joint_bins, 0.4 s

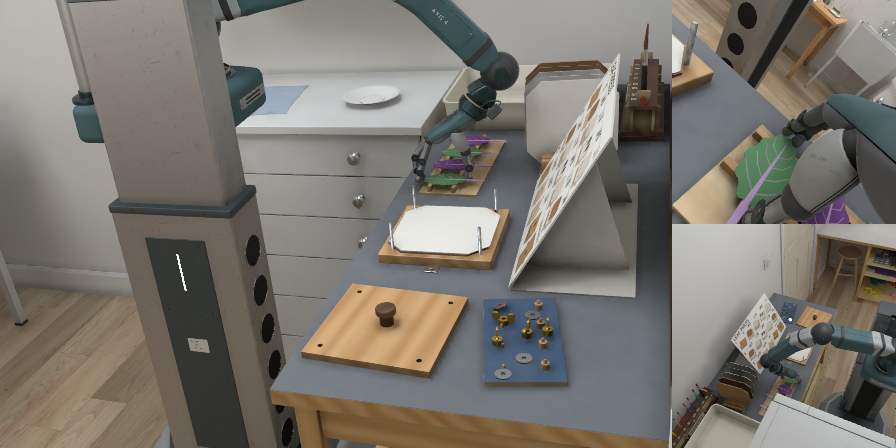R joints 73 69 70 79 -169, 178 -456 26, -12 0 -99, -14 99 1, 84, tips 15 0 125, 21 101 126, 4 96 125. Torso joints 723. Base. Camera -1352 -845 711, 83 35 -44, 33 -94 -12

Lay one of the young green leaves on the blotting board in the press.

128 127 129 128 128 214 128 128 128 128 128 128 128 127 128 128 128 128 128
